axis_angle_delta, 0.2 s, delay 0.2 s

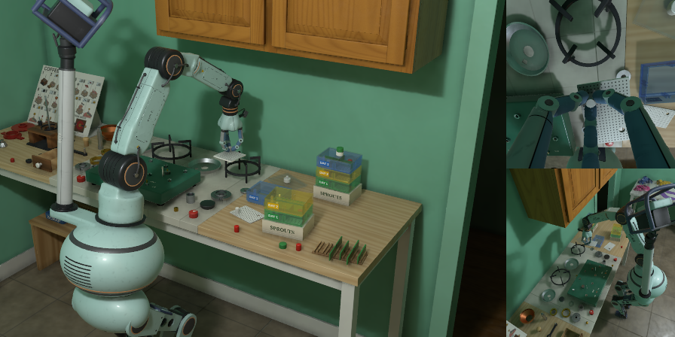R 497 -60 163, 7 7 -100, -59 -80 -10, 8, tips 0 -12 146, 11 6 146, -11 6 146. Base. Camera -1441 -1375 1116, 78 48 -41, 53 -85 0

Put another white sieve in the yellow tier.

position: 0.0 0.0 0.0; gripper: 0.0; thumb: 0.0 1.5 -0.8; index: -1.8 -1.1 -1.2; middle: 1.9 -1.1 -1.2
base: -0.2 -5.3 0.0
